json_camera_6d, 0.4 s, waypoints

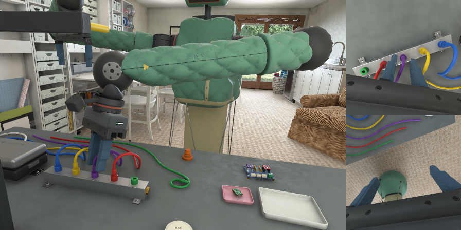R -350 -188 789, -4 96 29, -94 -13 30, 110. L -173 109 501, -22 97 9, -72 -22 65, 28. Camera 316, 4 -96 -28
{"right": {"position": [-0.350, -0.188, 0.789], "rotation": [-0.328, 0.257, -0.909, -0.944, -0.130, 0.304], "gripper": 0.110}, "left": {"position": [-0.173, 0.109, 0.501], "rotation": [-0.656, -0.076, -0.751, -0.723, -0.223, 0.654], "gripper": 0.028}}

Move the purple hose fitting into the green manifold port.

{"right": {"position": [-0.350, -0.188, 0.789], "rotation": [-0.327, 0.258, -0.909, -0.944, -0.129, 0.303], "gripper": 0.110}, "left": {"position": [-0.175, 0.115, 0.501], "rotation": [-0.656, -0.078, -0.750, -0.722, -0.223, 0.655], "gripper": 0.000}}
